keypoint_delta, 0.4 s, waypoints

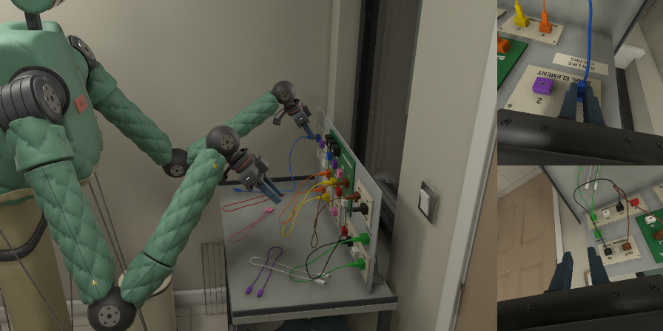R 62 647 1147, 67 74 -7, 10 0 99, 24. L 228 723 1759, 52 85 5, -11 1 99, 11. Base. Camera 983, -1 44 90, 100 2 0

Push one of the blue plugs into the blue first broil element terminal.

R504502501499500499499500499 L501507500505498491503498512 B501500499
